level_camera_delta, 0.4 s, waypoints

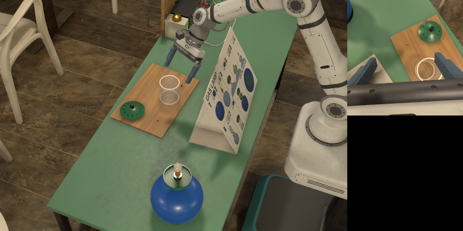R 33 1185 1214, -43 82 -38, -66 0 75, 110. Base. Camera 1414, 1 76 64, 100 -1 0

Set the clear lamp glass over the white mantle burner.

R500586591500502500500 B500500500
